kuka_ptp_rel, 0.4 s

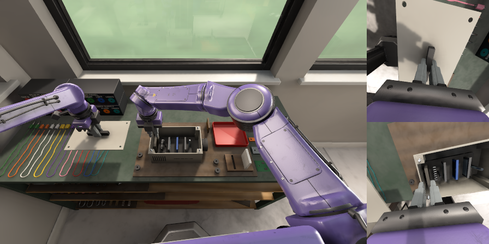R joints 100 -7 62 62 90 83 44, 525 85 156, 0 0 -100, -10 -100 0, 16. L joints 111 54 55 93 -53 -86 -38, 537 319 180, 0 0 -100, 100 -9 0, 13. Torso joints 817. Base. Head -6 52. Camera 126 -7 727, 62 -6 -78, -10 -100 0

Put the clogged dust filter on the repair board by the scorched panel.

R: PTP_REL {A1 -1.49, A2 -0.17, A3 -0.53, A4 -0.30, A5 -0.49, A6 -1.29, A7 0.64}
L: GRIP(7.4)
